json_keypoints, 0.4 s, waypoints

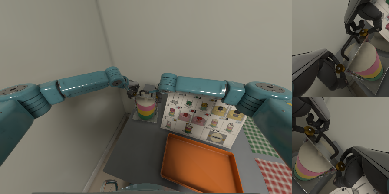R 549 -75 192, 0 0 -100, 100 -2 0, 17, tips 13 25 107, 21 69 108, 6 45 72. L 576 75 190, 0 0 -100, -87 49 0, 13, tips 17 -27 106, 17 -66 108, 6 -45 63. Base. Head 0 46. Camera 133 0 629, 69 0 -72, 0 -100 0
{"right": {"points": [549.0, -75.2, 311.5, 530.8, -74.7, 191.5, 567.9, -75.4, 191.6], "thumb": [13.5, 24.7, 107.1], "index": [21.2, 69.1, 108.2], "middle": [6.4, 44.6, 71.6]}, "left": {"points": [575.3, 74.9, 310.0, 561.2, 83.5, 190.0, 590.0, 67.5, 190.0], "thumb": [17.0, -27.3, 106.2], "index": [17.3, -65.9, 108.1], "middle": [6.4, -44.6, 63.1]}, "base": [0.0, 0.0, 0.000], "head": [0.001, 0.803]}

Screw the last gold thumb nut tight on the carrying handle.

{"right": {"points": [549.0, -75.3, 311.4, 536.0, -75.0, 191.4, 562.6, -75.5, 191.5], "thumb": [4.4, 32.4, 106.0], "index": [29.0, 59.7, 107.1], "middle": [6.4, 44.6, 71.2]}, "left": {"points": [575.4, 75.0, 309.8, 566.9, 80.5, 189.8, 584.4, 70.7, 189.8], "thumb": [15.0, -31.3, 103.2], "index": [18.5, -58.0, 104.7], "middle": [6.4, -44.7, 63.1]}, "base": [-0.1, 0.1, 0.000], "head": [0.003, 0.803]}
